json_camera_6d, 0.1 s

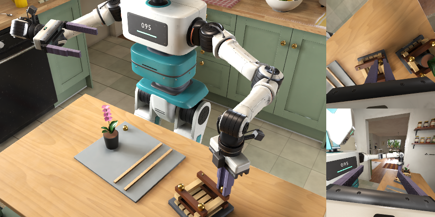R -269 -232 1228, 96 22 -18, -28 69 -67, 128. L 184 242 1069, 1 79 62, 45 55 -71, 19. Base. Camera 952, -1 -79 -61
{"right": {"position": [-0.269, -0.232, 1.228], "rotation": [0.023, -0.689, -0.724, -0.277, 0.692, -0.667], "gripper": 0.128}, "left": {"position": [0.184, 0.242, 1.069], "rotation": [0.893, -0.281, 0.351, 0.450, 0.548, -0.705], "gripper": 0.019}, "base": [0.000, 0.000, 0.000]}

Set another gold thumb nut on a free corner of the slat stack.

{"right": {"position": [-0.269, -0.232, 1.228], "rotation": [0.023, -0.689, -0.724, -0.277, 0.692, -0.667], "gripper": 0.128}, "left": {"position": [0.184, 0.246, 1.072], "rotation": [0.893, -0.281, 0.351, 0.450, 0.549, -0.705], "gripper": 0.000}, "base": [0.000, 0.000, 0.000]}
